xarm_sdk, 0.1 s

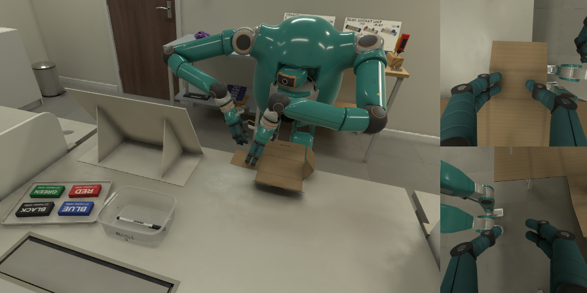R 262 -164 749, -2 53 -85, 100 -1 -3, 40, tips 0 -29 146, 12 28 147, -12 28 146. L 422 -102 771, 2 -26 -97, -100 3 -3, 40, tips 0 29 146, 12 -28 147, -12 -29 147. Base. Camera 1223 -10 1345, -80 -22 -56, -29 96 4
right.set_servo_cartesian([262.1, -163.9, 749.2, -178.2, -32.2, 88.4])
right.set_gripper_position(269)
right.move_thumb(0.0, -29.3, 145.9)
right.move_index(11.5, 27.7, 146.9)
right.move_middle(-11.5, 27.8, 146.3)
left.set_servo_cartesian([421.8, -102.1, 770.8, -178.2, -15.0, -92.0])
left.set_gripper_position(272)
left.move_thumb(0.0, 29.1, 145.7)
left.move_index(11.5, -27.8, 146.8)
left.move_middle(-11.5, -28.8, 146.6)
base.move(0.0, 0.0, 0.0)

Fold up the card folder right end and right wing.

right.set_servo_cartesian([266.0, -168.7, 748.5, -179.4, -35.2, 83.6])
right.set_gripper_position(267)
right.move_thumb(0.0, -29.3, 146.0)
right.move_index(11.5, 27.6, 147.0)
right.move_middle(-11.5, 27.5, 146.1)
left.set_servo_cartesian([420.8, -101.7, 768.1, -178.8, -15.0, -91.9])
left.set_gripper_position(267)
left.move_thumb(0.0, 28.9, 145.7)
left.move_index(11.5, -27.6, 147.0)
left.move_middle(-11.5, -27.6, 146.8)
base.move(-0.1, 0.1, 0.0)
